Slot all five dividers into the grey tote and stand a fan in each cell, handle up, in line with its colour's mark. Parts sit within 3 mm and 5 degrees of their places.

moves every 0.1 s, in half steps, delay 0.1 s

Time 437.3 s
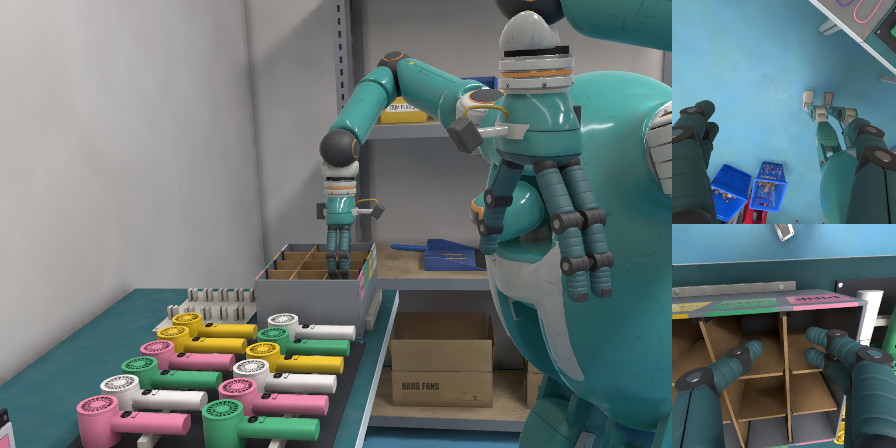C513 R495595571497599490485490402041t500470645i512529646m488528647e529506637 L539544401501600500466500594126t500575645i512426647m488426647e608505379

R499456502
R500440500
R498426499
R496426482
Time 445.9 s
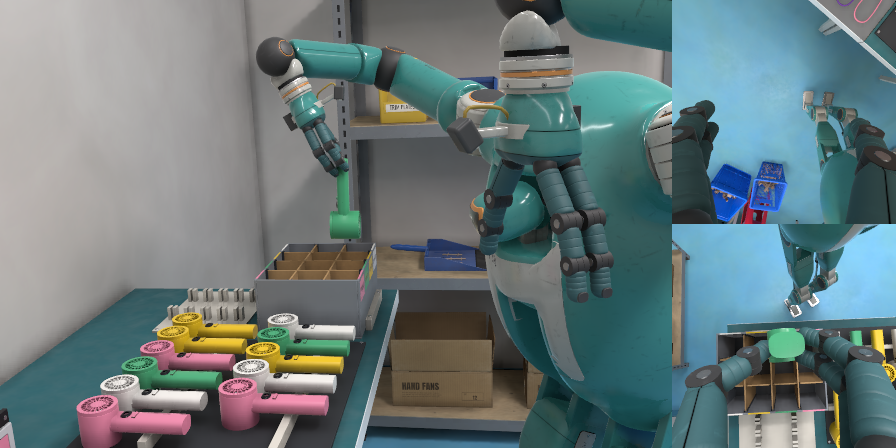C513 R496546579546588489484496401021t500481644i512521646m488518645e525504634 L540543401501600500466500594126t500575645i512426647m488426647e608505379

R500540503t500516494i500483494m500489497
R500546503500502497500t500515495i500484495m500491498
R499544502t500514495m500492498
R500536500t500513496i500485495m500493498
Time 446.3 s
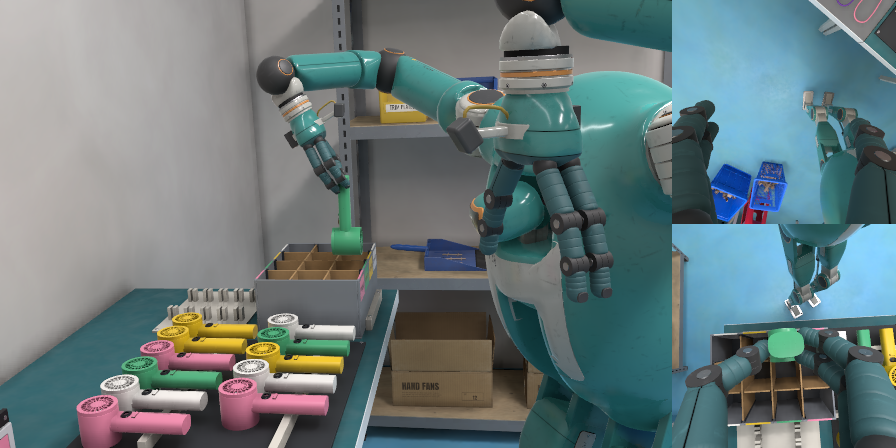C513 R496556579548587489483497402022t500480645i512521646m488518646e525505635 L539544401501600500466500594126t500575645i512426647m488426647e608505379

R500528500t500512496i500486495m500494498
R500522500
R500512500t500512496i500487495m500495498
hold
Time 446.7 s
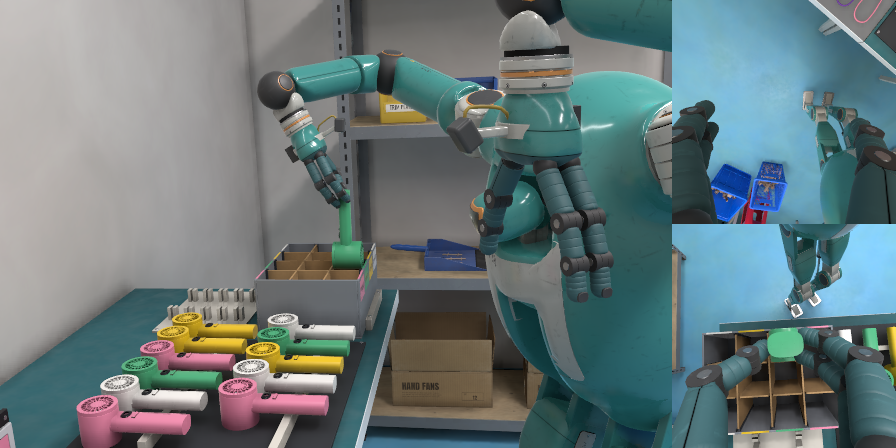C513 R496561579548587489483497402022t500480645i512521646m488518646e525506635 L539543401501600500466500594126t500575645i512426647m488426647e608505379

Rt500511496m500495499
hold
R500502500i500488496m500496499
R500510500501502498500
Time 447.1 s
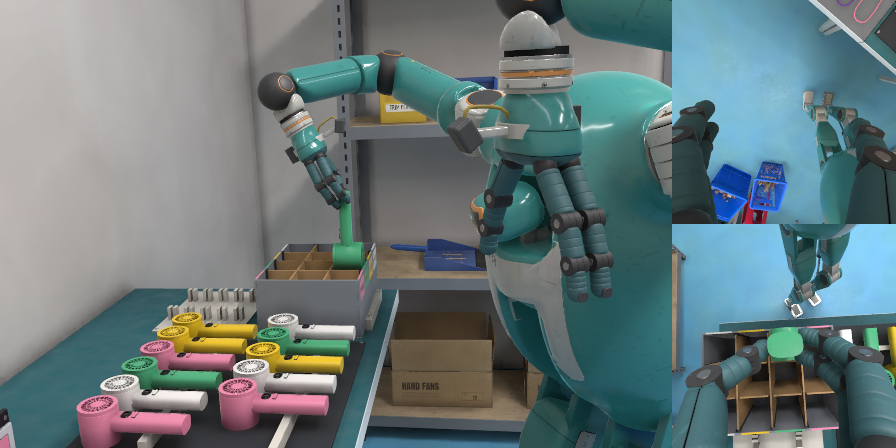C513 R496561579548587489483497402022t500480645i512521646m488518646e525506635 L539543401501600500466500594126t500575645i512426647m488426647e608505379

R502518501503504500500
R500524500
R500526500
R499538502498500499500
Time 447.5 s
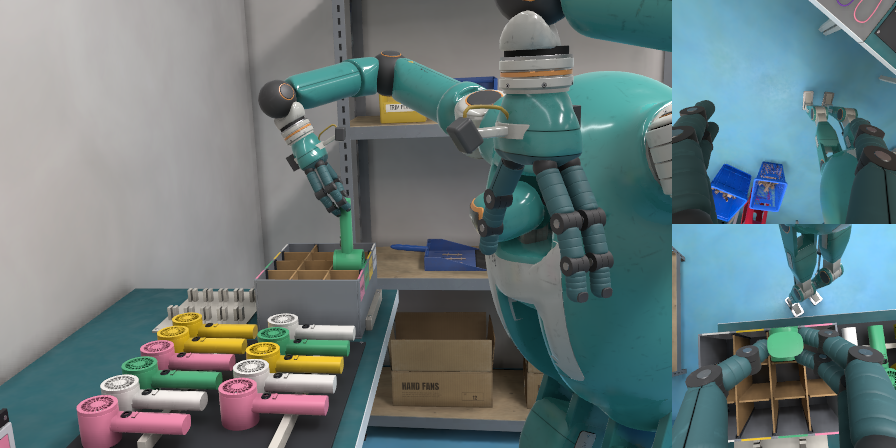C513 R496566579548587489481498402022t500480645i512521646m488518646e525506635 L540544401501600500466500594126t500575645i512426647m488426647e608505379

R497550500
R497558500
R498558499501500498500
R500550500
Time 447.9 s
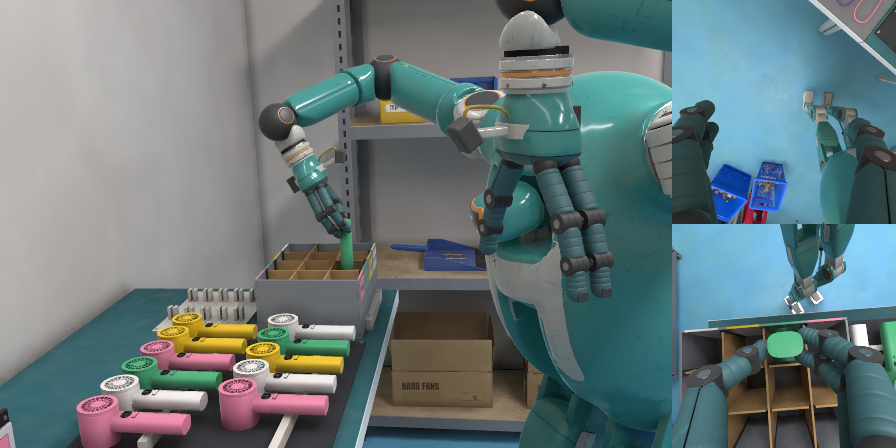C513 R496577579549587488481497402022t500480645i512521646m488518646e523508635 L539544401501600500466500594126t500575645i512426647m488426647e608505379

R499542502
R499528502
R500516500
R500506500
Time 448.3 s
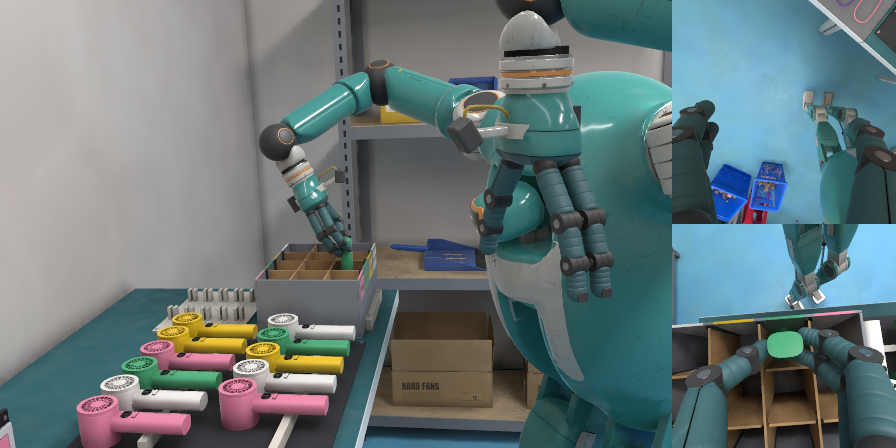C513 R495585579549586488481498402022t500480645i512521646m488518646e520511634 L539543401501600500466500594126t500575645i512426647m488426647e608505379

R500502500
hold
hold
R500496500
R498496499499500502500
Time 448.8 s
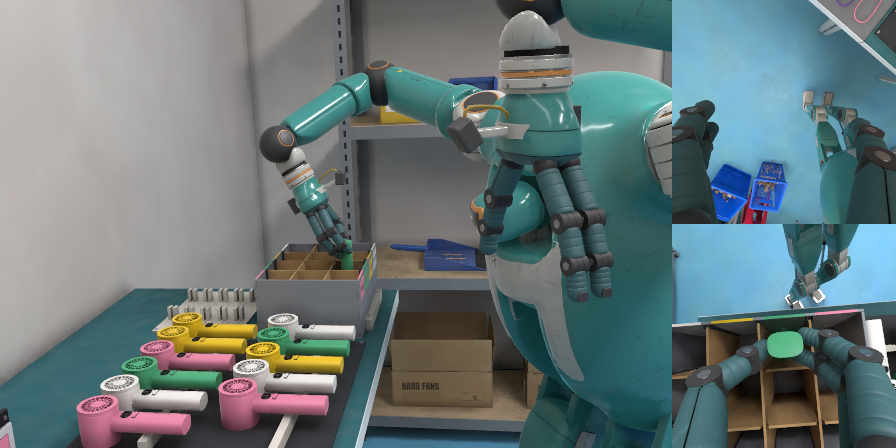C513 R495585579549586488481498402022t500480645i512521646m488518646e520511634 L539544401501600500466500594126t500575645i512426647m488426647e608505379

hold
R500500500
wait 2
R500502500t500508497i500491497m500497499
R500504500t500503499i500497499m500499500
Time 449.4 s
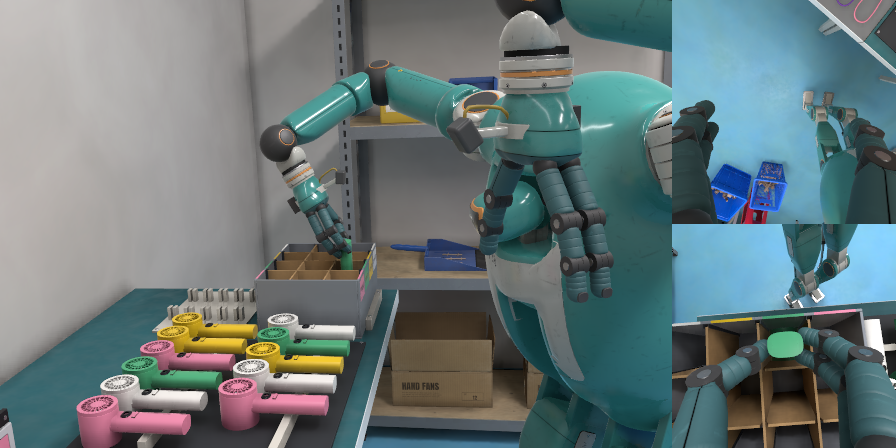C513 R495585579548587488481497402022t500480645i512521646m488518646e521511634 L539544401501600500466500594126t500575645i512426647m488426647e608505379

Rt500499500i500501500m500501500
Rt500498500i500502500m500502500
R500500500t500497500i500503500m500504500
Rt500496500i500504500m500505500
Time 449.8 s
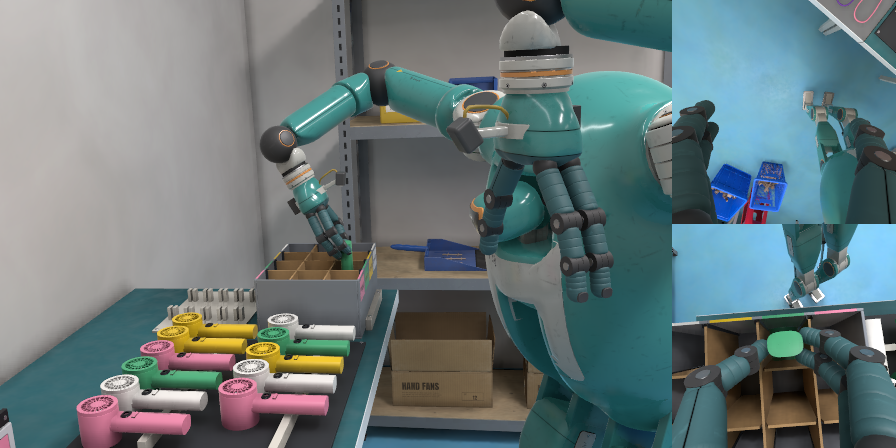C513 R495586579548587488481497402025t500478645i512523646m488519646e520511634 L539544401501600500466500594126t500575645i512426647m488426647e608505379

R500492500t500495500i500505500m500507500
R500484500i500503500
R500468500
R499454494499500502500
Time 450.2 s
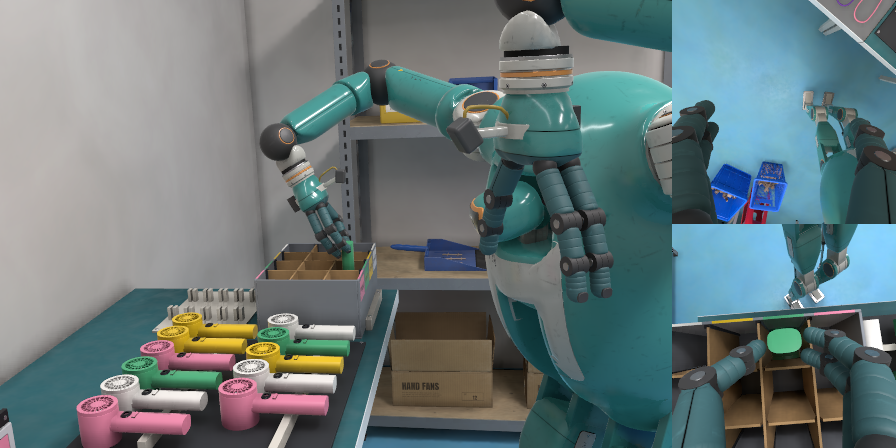C513 R495583579549587488481497402036t500473645i512527646m488526646e521510634 L539544401501600500466500594126t500575645i512426647m488426647e608505379

R499450470500498510500t500499500
R498458442503498520500m500501500
R495482418507500527500e472492477
R496504403508500533500
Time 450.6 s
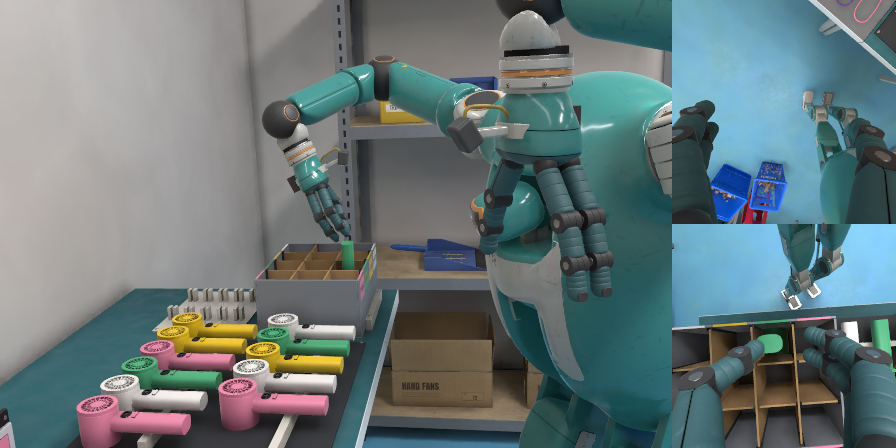C513 R495574570539592490482497402038t500472645i512527646m488527646e519508632 L540543401501600500466500594126t500575645i512426647m488426647e608505379

R496514399507500535500
R496518399507500535500
R496516399507500535500
R496514399506498536500
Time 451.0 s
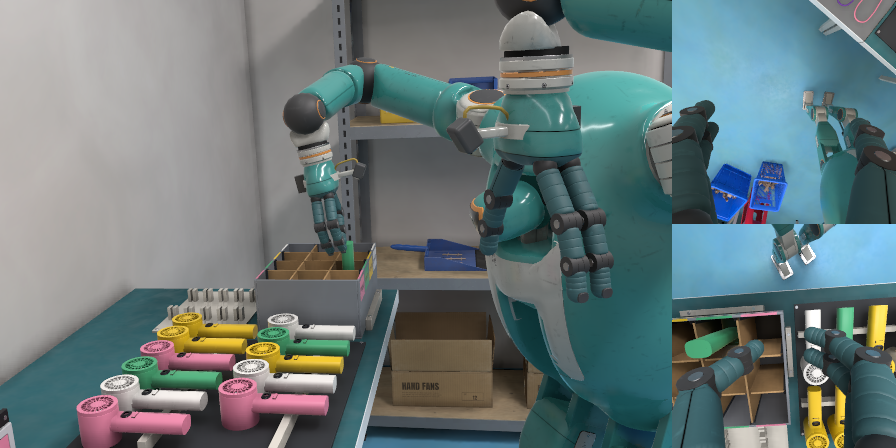C513 R494577548514599496483499402038t500472645i512527646m488527646e505510620 L539544401501600500466500594126t500575645i512426647m488426647e608505379

R496516399506498536500
R496516399507500535500e427508389
R496518399507502535500e435506374
R495516400507500535500e448508364
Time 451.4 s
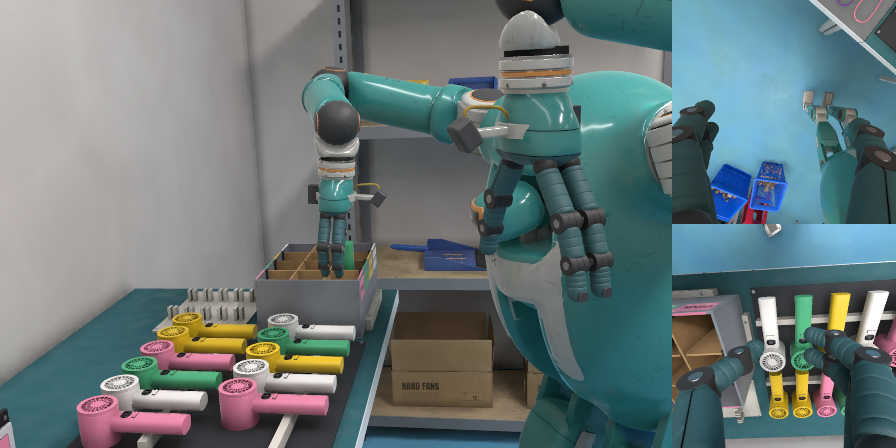C513 R493581526487599502484499401038t500472645i512527646m488527646e489512595 L539543401501600500466500594126t500575645i512426647m488426647e608505379

R497518402507500535500
R498518400506500536500
R496516399506498536500
R496518399507498535500
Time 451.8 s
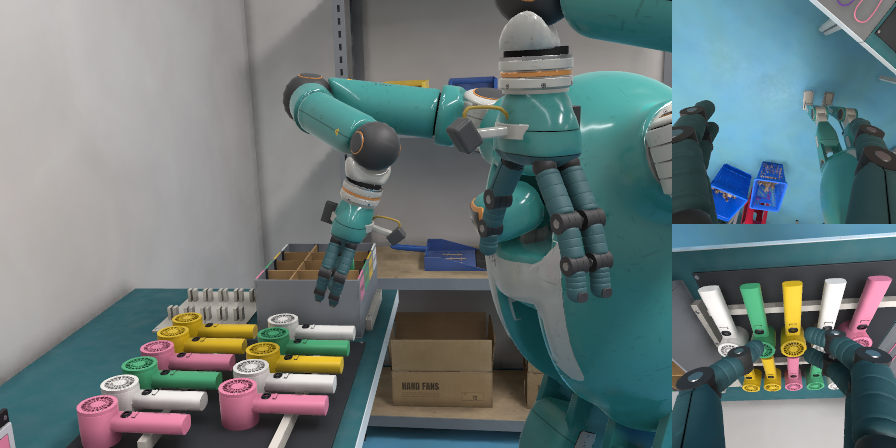C513 R492584504461592507484500401038t500472645i512527646m488527646e483516563 L539543401501600500466500594126t500575645i512426647m488426647e608505379

R499520403507498535500e521512358
R499524406507498535500e537510364
R497532412507498535500e550502369
R497540422507498535500e557512381
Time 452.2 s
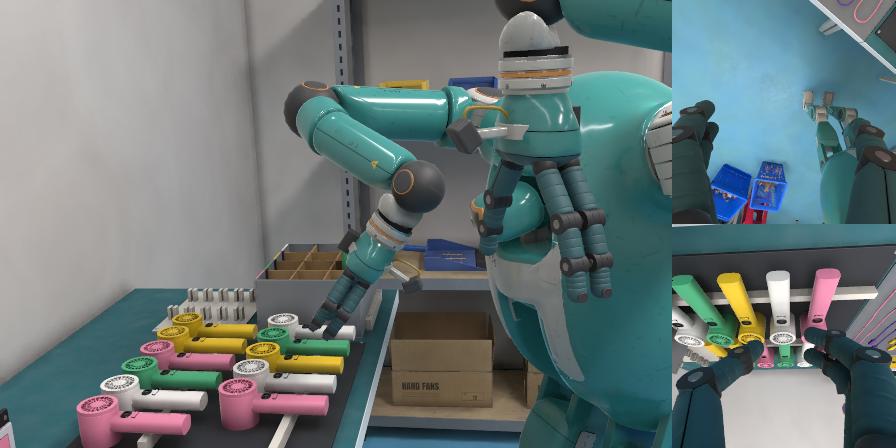C513 R491589482438578512484502401038t500472645i512527646m488527646e491517532 L539543401501600500466500594126t500575645i512426647m488426647e608504379

R500558448507498532500e549540407
R502566474505498528500
R501554491502498518500
R501538498501500508500
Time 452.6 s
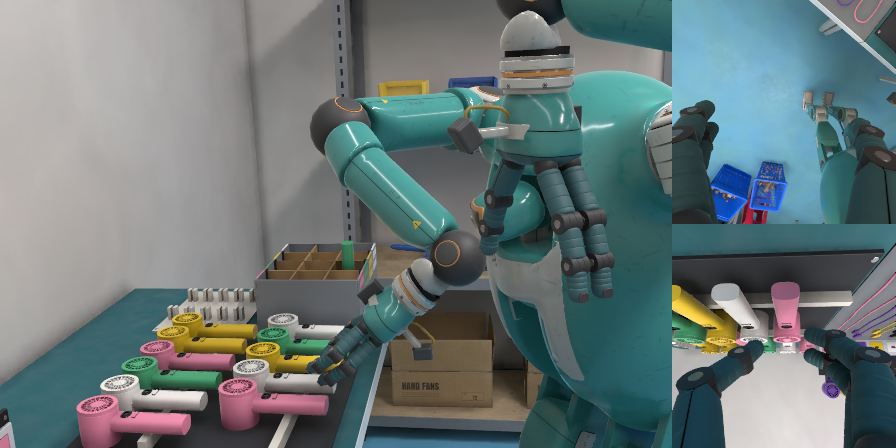C513 R490601472422561514484503401038t500472645i512527646m488527646e500527517 L539543400501600500466500594126t500575645i512426647m488426647e608505379

R500518500500500503500
hold
hold
hold
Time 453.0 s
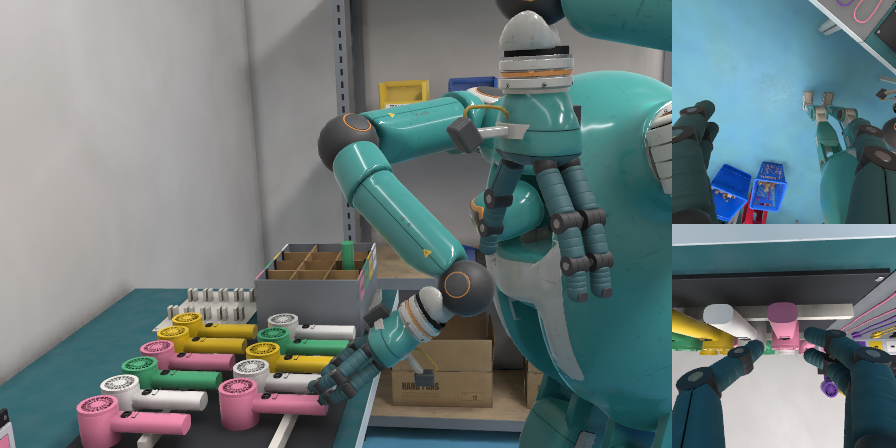C513 R490605472421559515484503401038t500472645i512527646m488527646e500529516 L540543401501600500466500594126t500575645i512426647m488426647e608504379

R496508502t500499500i500501500m500502500
R492516501
R489524502
R489530502502498501500t500499500i500501500
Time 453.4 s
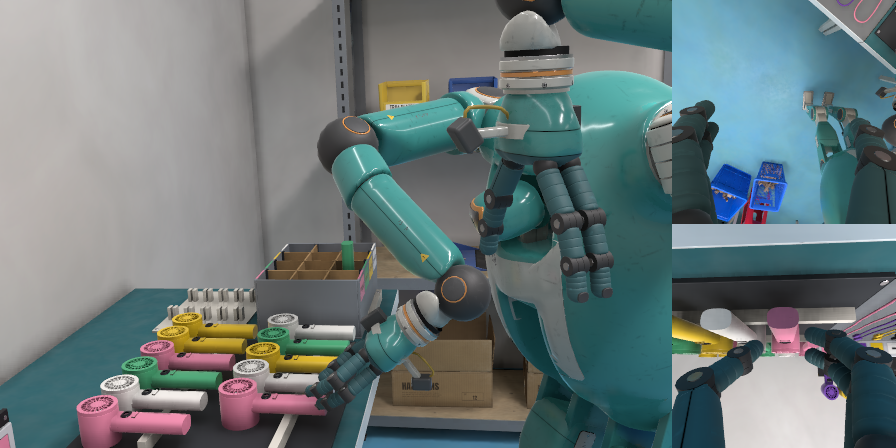C513 R489607473421559515484503401040t500471645i512528646m488529646e500530516 L540544401501600500466500594126t500575645i512426647m488426647e608505379

R490528503
R493520503
R497510500
hold
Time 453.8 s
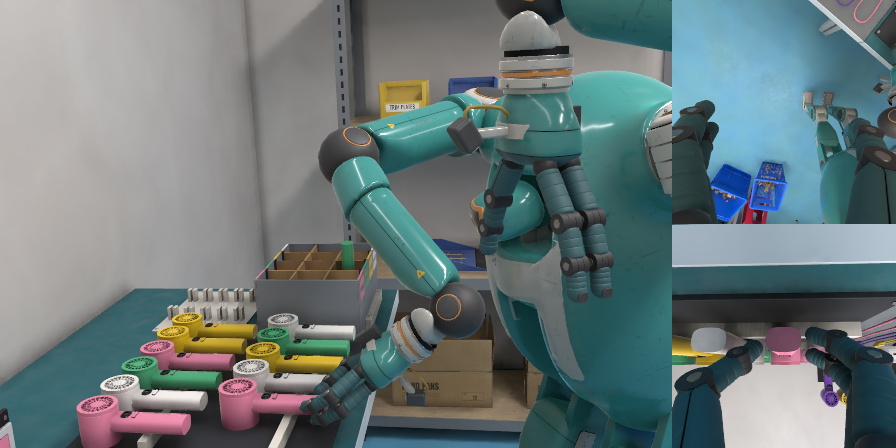C513 R487612473420558514485503401041t500470645i512528646m488529646e500534516 L539544401501600500466500594126t500575645i512426647m488426647e608505379

R500500500
hold
Rt500504500i500496500m500497500
Rt500512500i500488500m500489500
R500502500t500512500
Rt500511500i500489500m500489500
